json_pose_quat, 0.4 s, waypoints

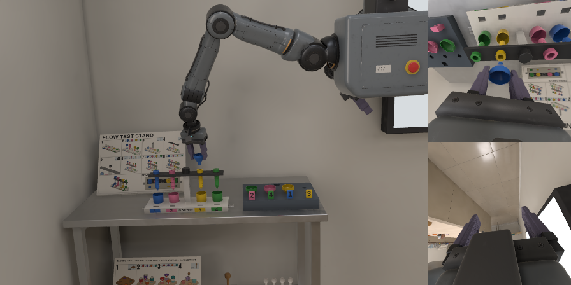R 214 -22 367, -11 -57 -81, 98 -18 0, 94. L 194 669 215, 32 -13 -94, 35 94 -1, 44. Camera -1440 618 606, 98 -1 -20, -2 -100 -5
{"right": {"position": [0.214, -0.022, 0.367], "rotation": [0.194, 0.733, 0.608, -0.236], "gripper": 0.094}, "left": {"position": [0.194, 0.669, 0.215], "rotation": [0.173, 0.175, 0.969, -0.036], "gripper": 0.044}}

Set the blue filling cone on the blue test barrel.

{"right": {"rotation": [0.194, 0.732, 0.609, -0.236]}, "left": {"position": [0.199, 0.769, 0.213], "rotation": [0.177, 0.027, 0.984, -0.007], "gripper": 0.038}}
